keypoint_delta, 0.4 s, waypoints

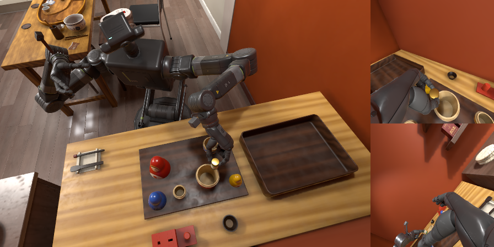R -410 450 491, 94 -6 -32, -32 5 -95, 96, tips 15 -12 123, 21 106 124, 4 106 125, -13 107 122, -28 104 102. L 77 641 240, -21 86 -46, -90 1 43, 12, tips 15 -28 124, 16 -65 125, 6 -45 63, -10 -42 56, -22 -42 51. Base. Camera 795, -4 85 53, 100 5 0

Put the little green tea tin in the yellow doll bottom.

R500500500499500500499500500 L410501448510498494489499504t501486497i502513496m500500500r500498499l500500500 B500500500
